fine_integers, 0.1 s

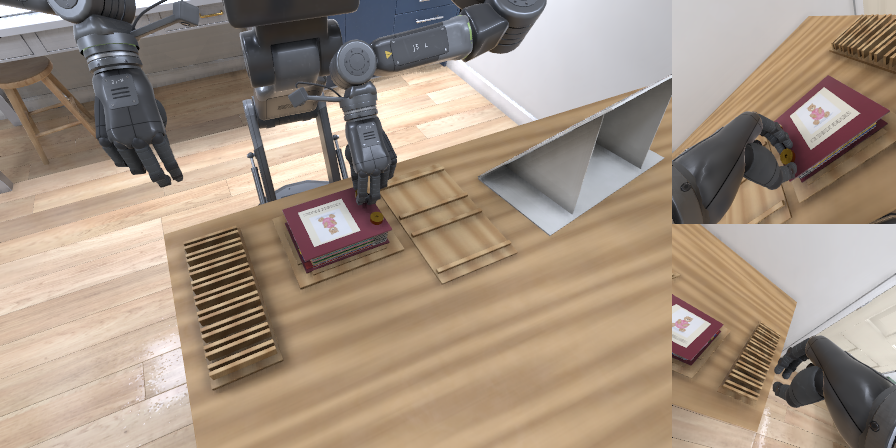R 422 -290 197, 0 0 -100, 100 1 0, 10, tips 15 34 124, 24 59 125, 7 59 125, -10 40 66, -22 39 60. L 433 14 60, 2 0 -100, -100 -1 -2, 21, tips 15 -27 124, 24 -63 125, 6 -63 125, -10 -40 65, -21 -39 60. Base. Camera 863 -176 556, -59 19 -79, 31 95 0
42161,-28972,19746,-22079,-22322,-16,1009,1533,3417,12442,2424,5912,12536,680,5941,12519,-999,4031,6620,-2168,3929,5957,43286,1448,5974,-22163,22046,-166,2126,1506,-2659,12391,2369,-6277,12548,610,-6292,12542,-961,-3970,6547,-2133,-3864,5953,0,0,0

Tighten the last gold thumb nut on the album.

42131,-28887,19761,-22089,-22334,-10,980,1588,3447,12454,2421,5908,12537,715,6003,12499,-1002,3986,6597,-2127,3853,5884,43192,1553,6045,-16332,26758,-249,0,1814,-5550,11341,2217,-5183,12081,516,-4874,11892,-961,-4020,6297,-2083,-3914,5703,-6,10,1
